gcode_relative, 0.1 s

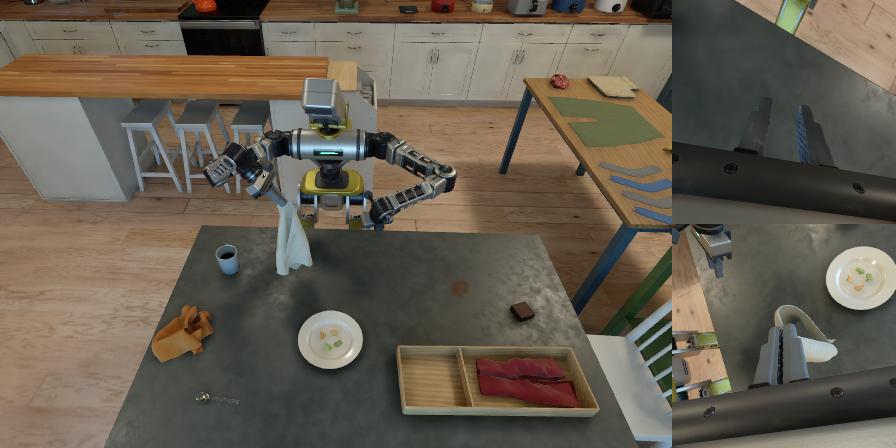R 478 -122 400, 8 63 -77, 98 -19 -5, 2. L 336 184 172, -49 -10 -87, -26 96 4, 26. Base. Camera 1451 108 1210, -73 -4 -68, -5 100 -1

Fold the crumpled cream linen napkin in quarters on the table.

T1 G91 G1 X-10.3 Y7.1 Z5.0 A0.5 B-0.8 C3.1 S0.4
